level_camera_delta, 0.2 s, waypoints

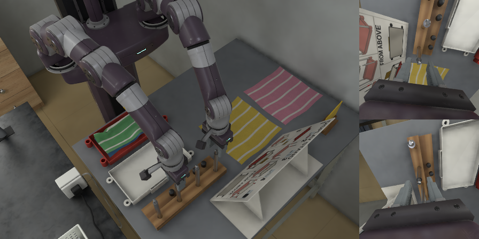R -83 933 454, 0 100 0, -64 0 77, 41. L 56 935 573, 0 100 0, -65 0 76, 41. Base. Camera 1122, -6 80 60, 100 8 0

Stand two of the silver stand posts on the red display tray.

R499522500500500499500 L500521501500500500500 B500500500
